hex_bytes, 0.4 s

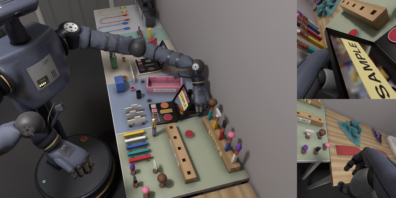R -236 695 395, 0 100 0, 93 0 -36, 16, tips 15 25 124, 15 69 126, 7 44 74, -10 40 66, -22 40 59. L 204 899 811, 2 100 -3, -11 3 99, 10, tips 15 -29 124, 16 -63 125, 6 -44 72, -10 -40 64, -21 -40 58. Base. Camera 1735, -3 70 71, 100 4 0

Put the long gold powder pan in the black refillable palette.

800800800800800800D468008008008008008008008008008008008008008008007EF7EC747800800800FFF8017EF7F18008008008017FD7CC8018017D27FD7FF7DA800800800
